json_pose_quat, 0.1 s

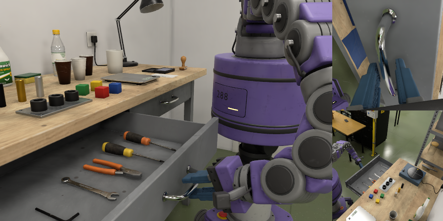R 471 225 799, 27 -87 -41, 21 -36 91, 26. Camera 806 650 1127, -51 -81 -28, -85 53 0
{"arm": {"position": [0.471, 0.225, 0.799], "rotation": [0.542, 0.822, 0.166, 0.053], "gripper": 0.026}}

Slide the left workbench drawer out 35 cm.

{"arm": {"position": [0.471, 0.225, 0.798], "rotation": [0.544, 0.821, 0.168, 0.053], "gripper": 0.034}}
